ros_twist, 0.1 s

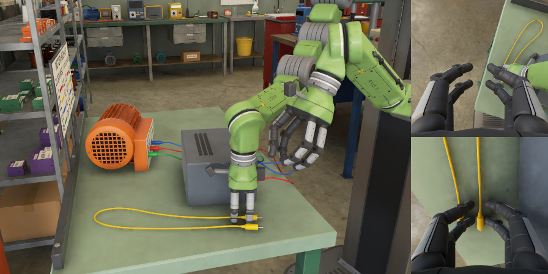R 568 56 14, 1 0 -100, -53 -85 0, 17, tips 18 -16 146, 18 17 146, -18 17 146, -18 -17 146. L 559 198 229, 51 0 -86, 2 -100 1, 25, tips 19 20 146, 18 -20 147, -18 -20 147, -18 20 147. Base. Camera 1027 744 558, -43 -82 -37, -88 47 -1

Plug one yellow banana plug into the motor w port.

right_twist: {linear: {x: 0.000, y: 0.000, z: 0.000}, angular: {x: 0.00, y: 0.00, z: 0.00}}
right_gripper: {position: 0.009}
right_thumb: {thumb_x: 0.000, thumb_y: 0.009, thumb_z: 0.000}
right_index: {index_x: 0.000, index_y: -0.011, index_z: -0.001}
right_middle: {middle_x: 0.000, middle_y: 0.000, middle_z: 0.000}
right_ring: {ring_x: 0.000, ring_y: 0.012, ring_z: -0.001}
left_twist: {linear: {x: 0.003, y: 0.000, z: -0.002}, angular: {x: 0.00, y: 0.00, z: 0.00}}
left_gripper: {position: 0.025}
left_thumb: {thumb_x: 0.000, thumb_y: 0.000, thumb_z: 0.000}
left_index: {index_x: 0.000, index_y: 0.000, index_z: 0.000}
left_middle: {middle_x: 0.000, middle_y: 0.000, middle_z: 0.000}
left_ring: {ring_x: 0.000, ring_y: 0.000, ring_z: 0.000}
cmd_vel: {linear: {x: 0.000, y: 0.000}, angular: {z: 0.00}}
